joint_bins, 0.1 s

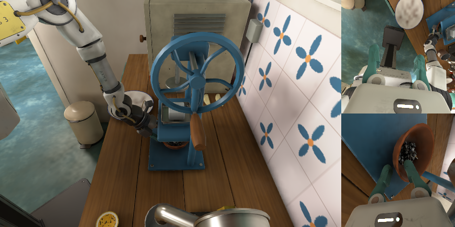R joints -3 71 -13 102 34 -25 -80, 493 -321 51, 46 -42 -78, 57 -53 63, 24. L joints 24 49 85 71 131 -99 -131, 484 13 495, 0 0 -100, 0 -100 0, 72. Torso joints 853. Camera 199 -675 605, 50 52 -69, 72 -70 0

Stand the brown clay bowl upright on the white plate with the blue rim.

128 128 128 127 128 129 128 0 128 128 128 128 128 128 128 255 128
